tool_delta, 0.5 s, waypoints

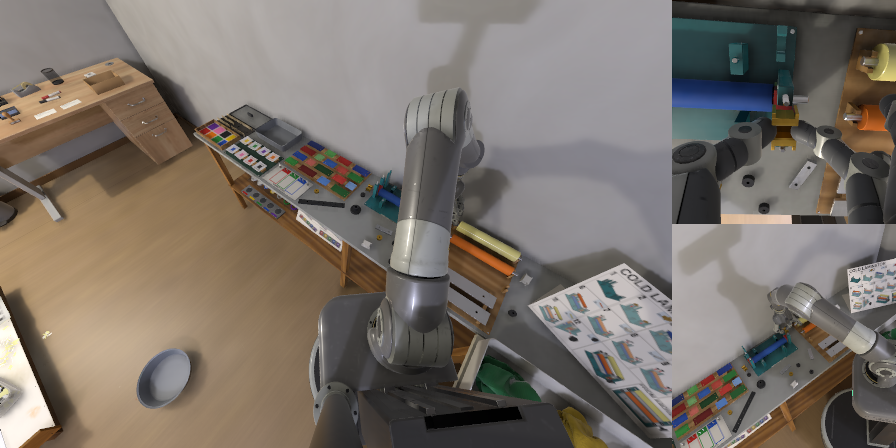R 431 768 583, 3 100 -1, 79 -3 -62, 13, tips 0 -19 174, 30 95 177, 0 17 176, -30 100 175. Base. Camera 897, 0 84 54, 100 0 0

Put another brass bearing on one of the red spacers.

R501500507500500500488t500518492i500500500m500471486r500500500 B500500501
